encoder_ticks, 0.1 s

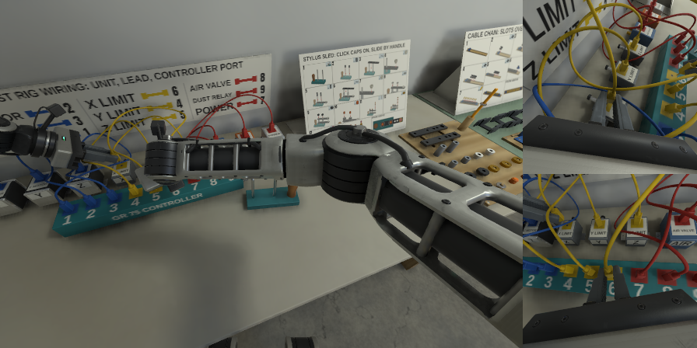R joints 73 -15 -96 67 41 -59 61, 476 234 88, 53 37 -76, 57 -82 -1, 13. L joints 68 61 -86 50 141 -61 -88, 553 421 83, 41 -59 -69, -82 -57 0, 13. Torso joints 401. Base. Head 0 48. Camera 119 0 492, 67 0 -74, 0 -100 0
2877,1875,958,2812,2510,1381,2746,13,2827,2738,1071,2618,3650,1357,1052,13,401,0,0,2048,2047,2595

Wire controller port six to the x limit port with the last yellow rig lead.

2877,1876,957,2811,2509,1382,2746,0,2825,2736,1072,2613,3652,1355,1049,0,401,0,0,2048,2047,2595
